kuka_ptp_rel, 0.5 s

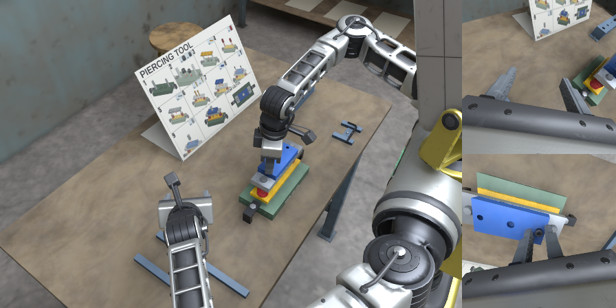R joints 97 23 -99 107 -86 82 -122, 385 -37 138, 1 0 -100, -42 91 0, 21. L joints 77 69 -90 114 -89 26 -12, 489 170 159, 51 -64 -57, -78 -63 0, 76. Torso joints 481. Base. Camera 115 562 879, 37 -57 -73, -84 -54 0

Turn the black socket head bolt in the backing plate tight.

R: PTP_REL {A1 -1.39, A2 0.51, A3 1.45, A4 -0.06, A5 -0.82, A6 0.97, A7 -39.64}
R: GRIP(4.3)
L: PTP_REL {A1 0.01, A2 -0.05, A3 0.00, A4 -0.04, A5 -0.02, A6 0.02, A7 0.02}
